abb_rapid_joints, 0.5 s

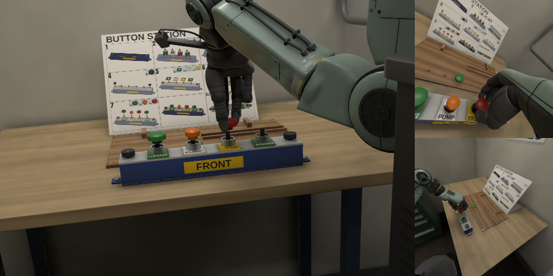R joints -32 -4 124 -32 -97 49, 485 134 100, 0 0 -100, 89 -46 0, 28, tips 19 32 148, 31 78 149, 8 80 149, -14 52 67. Torso joints 746. Base. Camera -371 326 331, 94 -16 -29, -19 -98 -7
MoveAbsJ [-32.1,-4.0,123.8,-31.7,-97.1,49.1], vmax, fine, tool0;
g_MoveTo 27.8;
Set_thumb [19.2,32.3,148.1];
Set_index [30.9,78.4,149.3];
Set_middle [8.4,80.2,149.5];
Set_ring [-13.6,52.0,67.3];
Set_torso [746.4];
Set_base [0.0,0.0,0.0];

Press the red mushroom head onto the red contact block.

MoveAbsJ [-32.4,-4.0,122.9,-31.8,-96.4,49.8], vmax, fine, tool0;
g_MoveTo 12.9;
Set_thumb [22.2,62.0,138.1];
Set_index [28.7,63.6,144.5];
Set_middle [7.7,65.2,143.5];
Set_ring [-14.3,51.7,66.8];
Set_base [-0.1,0.0,0.0];
